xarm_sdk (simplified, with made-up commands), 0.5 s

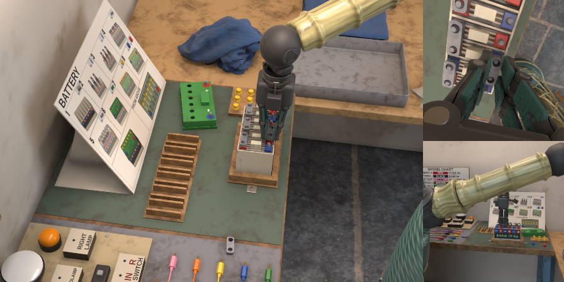R 579 -258 133, 0 0 -100, -91 -41 0, 16. Camera 124 715 1133, 38 -60 -70, -83 -55 2
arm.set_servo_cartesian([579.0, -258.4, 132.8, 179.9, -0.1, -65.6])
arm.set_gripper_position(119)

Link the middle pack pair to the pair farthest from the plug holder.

arm.set_servo_cartesian([579.2, -258.6, 133.4, 179.9, -0.1, -65.6])
arm.set_gripper_position(233)
